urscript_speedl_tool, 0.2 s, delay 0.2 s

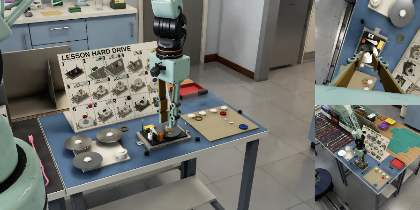R 42 596 1102, 0 100 0, -66 0 75, 38. Base. Camera 665, 0 44 90, 100 0 0

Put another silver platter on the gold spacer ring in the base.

speedl(in_tool([0.166, 0.106, -0.042, 0.00, 0.00, 0.00]), a=5)
rq_move(199)
set_base([0.000, 0.000, 0.00])
